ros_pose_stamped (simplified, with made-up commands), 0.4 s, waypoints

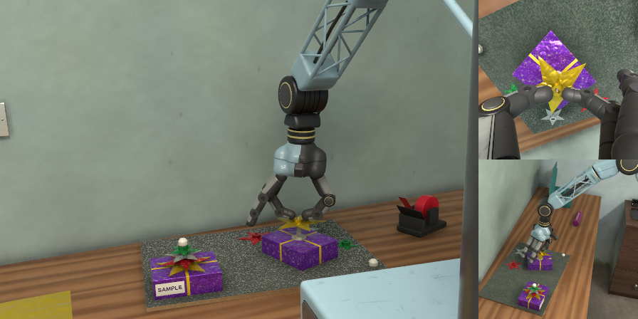R 841 17 96, 3 5 -100, 39 92 6, 12, tips 0 -20 158, 30 101 174, 0 15 160, -30 101 174. Camera -253 371 509, 95 -20 -23, -21 -98 -5
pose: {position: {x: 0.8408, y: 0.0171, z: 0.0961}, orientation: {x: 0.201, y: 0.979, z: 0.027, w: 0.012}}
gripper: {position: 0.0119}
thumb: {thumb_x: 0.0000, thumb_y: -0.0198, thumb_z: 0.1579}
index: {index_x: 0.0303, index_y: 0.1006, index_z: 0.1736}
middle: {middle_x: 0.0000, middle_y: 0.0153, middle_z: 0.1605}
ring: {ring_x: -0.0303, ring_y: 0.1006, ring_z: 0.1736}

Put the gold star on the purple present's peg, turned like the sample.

pose: {position: {x: 0.8409, y: 0.0173, z: 0.0768}, orientation: {x: 0.202, y: 0.979, z: 0.027, w: 0.012}}
gripper: {position: 0.0000}
thumb: {thumb_x: 0.0000, thumb_y: -0.0165, thumb_z: 0.1564}
index: {index_x: 0.0303, index_y: 0.1008, index_z: 0.1732}
middle: {middle_x: 0.0000, middle_y: 0.0112, middle_z: 0.1577}
ring: {ring_x: -0.0303, ring_y: 0.1008, ring_z: 0.1732}
